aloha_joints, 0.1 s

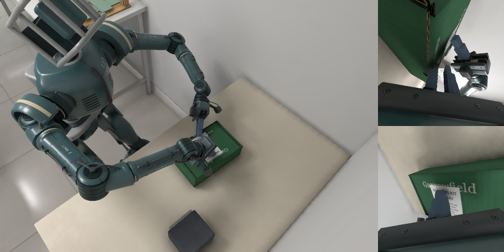R joints 96 23 -107 81 102 -38 84, 586 11 89, 32 54 -78, -39 -67 -63, 0. L joints 52 51 -67 101 130 -29 35, 506 69 93, 30 -92 -26, 29 -17 94, 13. Torso joints 365. Base. Camera 687 -527 1046, -20 53 -82, 92 39 3
[0.913, 0.893, -1.162, 1.755, 2.270, -0.503, 0.612, 0.12, 1.678, 0.404, -1.863, 1.414, 1.772, -0.663, 1.472, 0.00, 0.365, 0.000, 0.000, 0.000]

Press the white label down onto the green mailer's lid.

[0.893, 0.944, -1.149, 1.812, 2.275, -0.495, 0.615, 0.37, 1.667, 0.391, -1.870, 1.401, 1.770, -0.665, 1.471, 0.00, 0.364, 0.000, 0.000, 0.000]
